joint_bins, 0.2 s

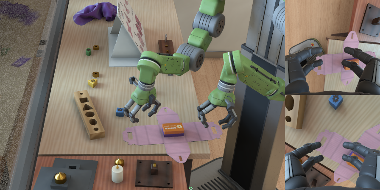R joints -19 3 39 74 103 158 -57, 504 -84 77, 5 -13 -99, -100 -8 -4, 50, tips 18 -34 135, 18 32 131, -18 32 131, -18 -32 131. L joints -22 -41 41 126 111 148 -68, 330 135 104, 27 5 -96, 87 -44 22, 51, tips 18 35 135, 18 -32 131, -18 -32 131, -18 32 131. Torso joints 704. Base. Camera 1355 1088 1175, -49 -66 -57, -82 57 3

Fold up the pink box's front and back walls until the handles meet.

138 151 107 116 132 130 156 95 128 129 126 128 127 128 128 127 128 128 129 128 99 113 124 134 135 113 167 98 128 127 127 128 129 128 128 129 128 128 127 128 127 128 128 128
